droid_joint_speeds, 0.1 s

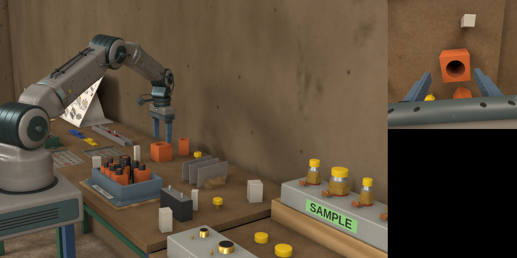R joints -24 60 7 58 -7 63 31, 659 312 92, 0 -1 -100, -1 100 -1, 78. Torso joints 575. Base. Camera -293 -1347 629, 53 81 -26, 84 -55 1

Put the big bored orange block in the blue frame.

[0.02, 0.03, 0.03, -0.06, 0.02, 0.05, -0.03, 0.29, 0.000, 0.000, 0.000, 0.00]
